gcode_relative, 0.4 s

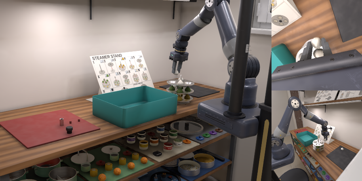R 599 -19 169, 18 2 -98, 9 -100 -1, 29. Base. Camera -952 1121 543, 85 -47 -26, -48 -88 3

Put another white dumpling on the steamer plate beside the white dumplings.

G91 G1 X-51.5 Y56.9 Z0.9 A-0.1 B0.2 C5.3 S28.6
